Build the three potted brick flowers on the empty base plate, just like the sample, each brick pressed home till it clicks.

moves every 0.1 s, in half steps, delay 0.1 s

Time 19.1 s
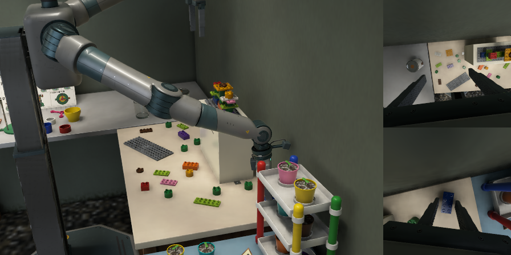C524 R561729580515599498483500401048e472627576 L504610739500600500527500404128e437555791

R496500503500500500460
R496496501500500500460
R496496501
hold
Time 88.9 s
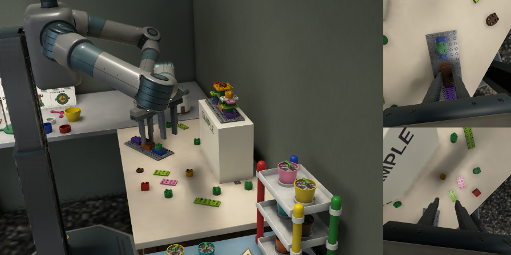C524 R470691644500600500427500431048e467614560 L441724701500600500427500432031e443622778

L496502501
hold
hold
L498500500
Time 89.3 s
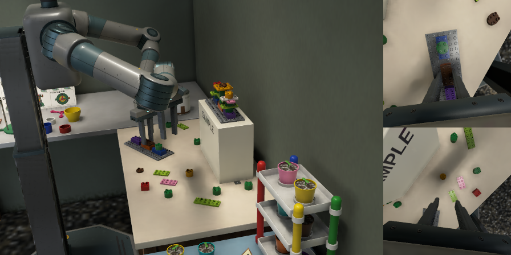C524 R470691644500600500427500431048e467614560 L441725701500600500427500432031e443623778

L498502500
hold
L498508502
L498514502
L498520502
L498524502
hold
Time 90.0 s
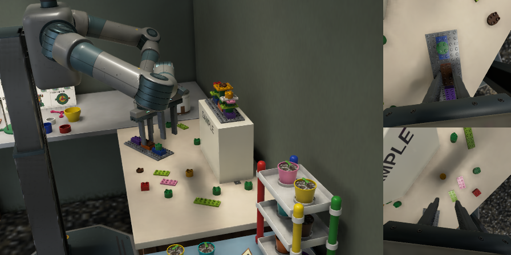C524 R470691644500600500427500431048e467614560 L441725701500600500427500432031e443623778

hold
L498514502
L496506503
L496504503
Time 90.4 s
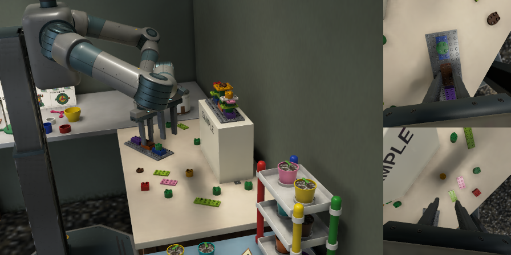C524 R470691644500600500427500431048e467614560 L441725701500600500427500432031e443623778

hold
hold
hold
L498510502
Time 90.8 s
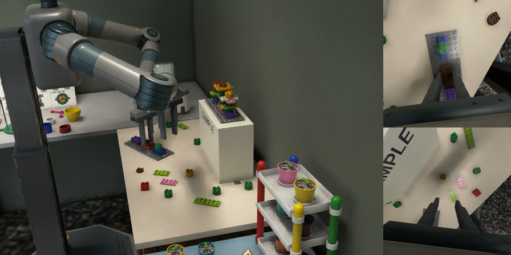C524 R470691644500600500427500431048e467614560 L441725701500600500427500432031e443623778

L498516502
L498522502
L498528502
L498530502
hold
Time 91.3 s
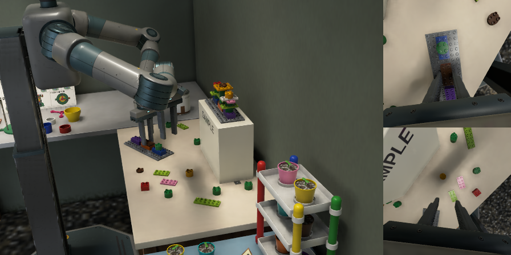C524 R470691644500600500427500431048e467614560 L441725701500600500427500432031e443623778

L498518502
L496508503
L496504503
L496498503
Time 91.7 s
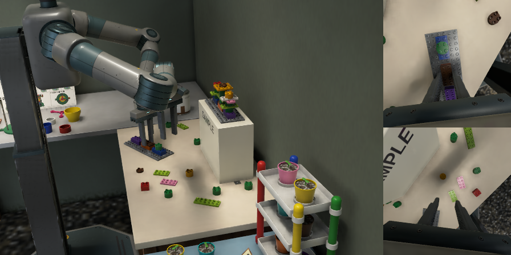C524 R470691644500600500427500431048e467614560 L441726701500600500427500432031e443623778

hold
hold
hold
hold
L498498500
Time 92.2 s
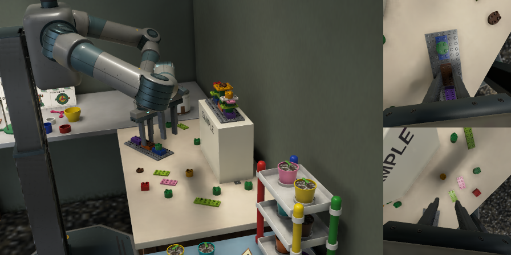C524 R470691644500600500427500431048e467614560 L441726701500600500427500432031e443623778

hold
L498498500500500500517
L498496500500498500500
hold
L498496500
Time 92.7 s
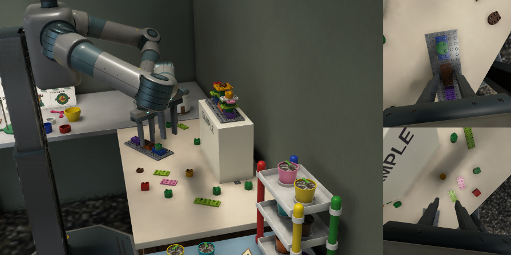C524 R470691644500600500427500431048e467614560 L441726701500600500427500432048e443623778

L498494500500500500500
L498482500
L502468502
L521452504498494498500
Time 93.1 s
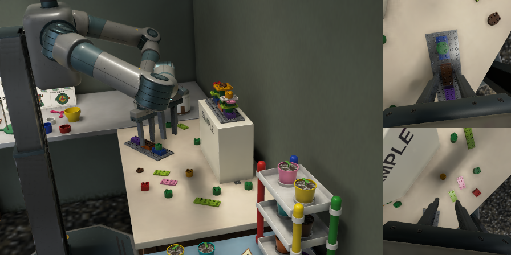C524 R470691644500600500427500431048e467614560 L441725701500600500427500432048e443623778

L544444506495484497500
L583454509492468491500
L616468513490452488500
L643484517489440484500
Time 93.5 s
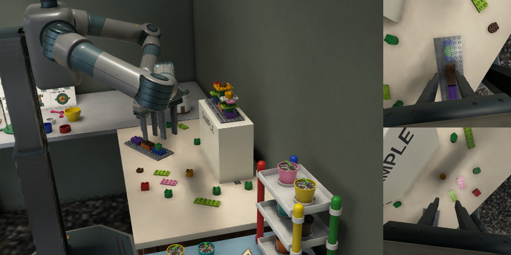C524 R470691644500600500427500431048e467614560 L447718701502600498432500427048e444618781

L654494519488432480500
L658500520490428477500
L658504522492428477500
L657512522494430477500
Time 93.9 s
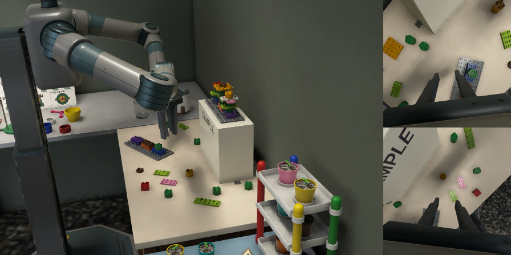C524 R470691644500600500427500431048e466614560 L470716704512599495460500408048e442618784

L646520522496436478500
L611530516499450482500
L574532513499464486500
L536526506500480490500
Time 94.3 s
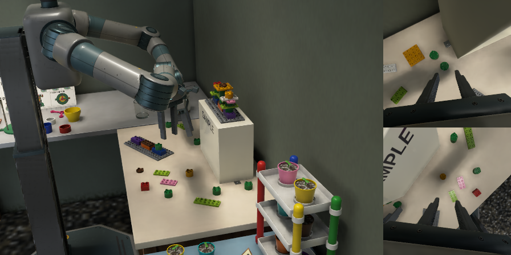C524 R470691644500600500427500431048e466614560 L493719707523597499495500400048e443622780

hold
hold
hold
hold
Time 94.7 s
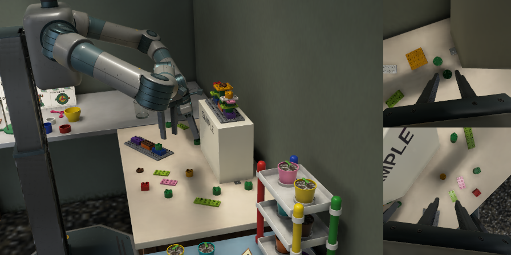C524 R470691644500600500427500431048e467614560 L498722708527596501504500400048e443625777

L498516500
L498532500
L496546501
L496546501
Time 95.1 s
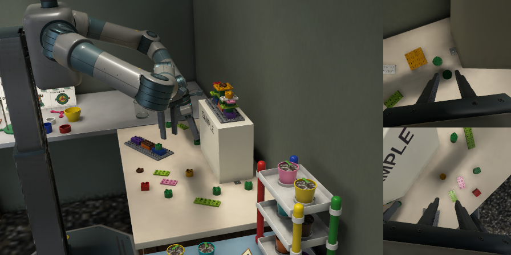C524 R470691644500600500427500431048e467614560 L498724708527596501504500400048e443626777

L498534500
L498522500500500500492
hold
L498502502500500500460
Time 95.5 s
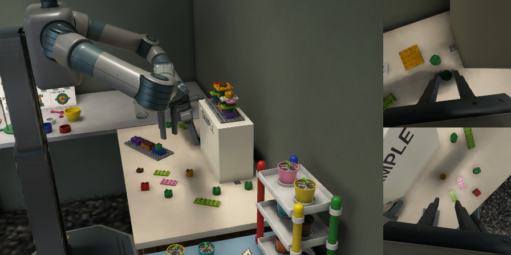C524 R470691644500600500427500431048e466614560 L498731708527596501504500400040e442630775

hold
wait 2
L496496503
L496484503
L494468501
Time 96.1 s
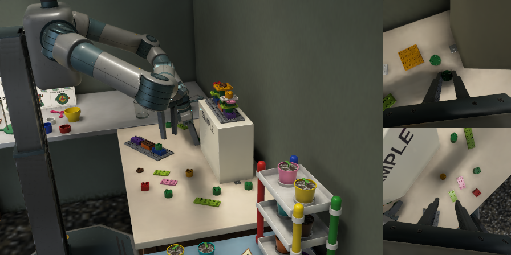C524 R470691644500600500427500431048e466614560 L498731708527596501504500400030e442630775

L482446501500506498500
L462434505500510500500
L426438507500522500500
L395450513500532500500
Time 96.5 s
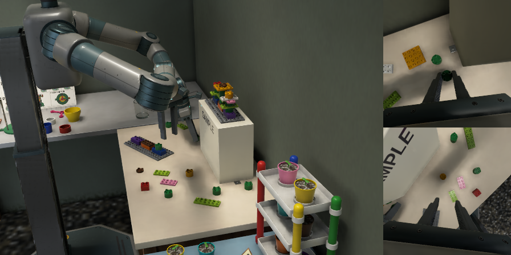C524 R470691644500600500427500431048e467614560 L496725708528596500501500400030e442627778

L371468515500542500500
L361478517500546502500
L361484517500550502500
L360488515500550502500
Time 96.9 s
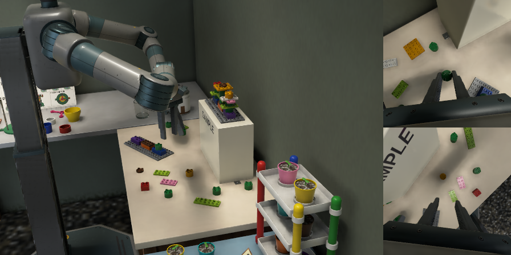C524 R470691644500600500427500431048e466614560 L479718710528596495482500402030e438622789

L362492515500550502500
L360492515498550502500
L360494515498550502500
L357496516498550502500
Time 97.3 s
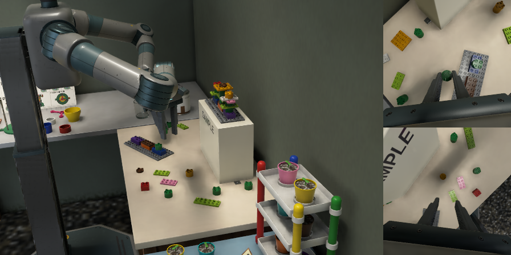C524 R470691644500600500427500431048e466614560 L458717712525596488456501410030e432621798

L359502518500548500500e467500541
L367510516500544500500e456522538
L396520511500534500500e453538533
L428526509500524502500e456542524
